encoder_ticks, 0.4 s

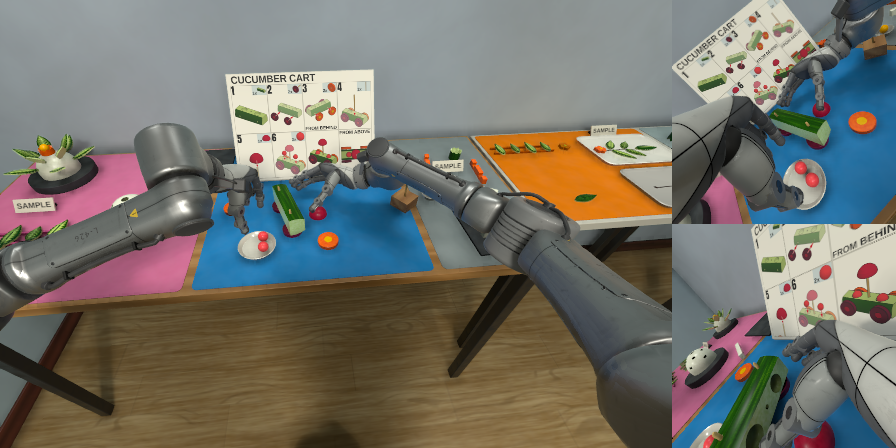R joints 61 30 -53 61 122 -40 11, 762 23 54, -35 84 -42, 93 36 -5, 104, tips 9 -10 133, 24 110 136, 7 112 135, -11 113 131. L joints 50 49 -47 128 43 -85 61, 607 122 131, 0 -7 -100, -96 27 -2, 39, tips 12 -12 134, 16 -89 136, 7 -47 80, -11 -43 71. Torso joints 677. Base. Camera 138 -6 556, 71 -7 -71, -9 -100 0
2737,2385,1449,2744,3432,1592,2179,104,9,-10,133,24,110,136,7,112,135,-11,113,131,2619,2600,1514,3503,2537,1076,2746,39,12,-12,134,16,-89,136,7,-47,80,-11,-43,71,677,0,0,2048

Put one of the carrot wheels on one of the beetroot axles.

2716,2546,1416,2969,3430,1641,2279,104,9,-10,133,24,112,136,7,112,135,-12,113,131,2660,2493,1450,3418,2505,1112,2704,39,12,-12,134,16,-89,136,7,-47,80,-11,-43,71,677,0,0,2048
